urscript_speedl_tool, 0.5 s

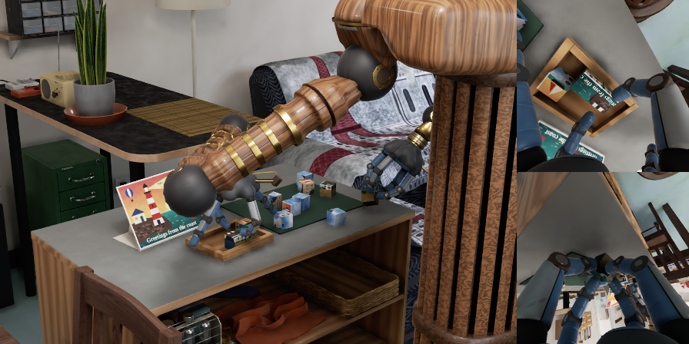R 353 790 2110, -63 75 -19, -49 -57 -66, 35, tips 0 -28 178, 19 0 175, 0 27 178, -20 0 174. L -60 802 1833, 0 100 0, 71 0 -70, 46, tips 0 33 163, 146 0 158, 0 -33 163, -146 0 158. Base. Camera 857, 0 33 95, 100 0 0

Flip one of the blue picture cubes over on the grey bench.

speedl(in_tool([0.002, -0.006, 0.006, 0.00, -0.01, -1.70]), a=5) # right
rq_move(228) # right
set_thumb([0.000, 0.000, 0.000]) # right
set_index([0.000, 0.000, 0.000]) # right
set_middle([0.000, 0.000, 0.000]) # right
set_ring([0.000, 0.000, 0.000]) # right
speedl(in_tool([0.016, -0.003, -0.028, 0.03, 0.04, 0.05]), a=5) # left
rq_move(195) # left
set_thumb([0.000, 0.000, 0.000]) # left
set_index([0.000, 0.000, 0.000]) # left
set_middle([0.000, 0.000, 0.000]) # left
set_ring([0.000, 0.000, 0.000]) # left
set_base([0.000, 0.000, 0.000])
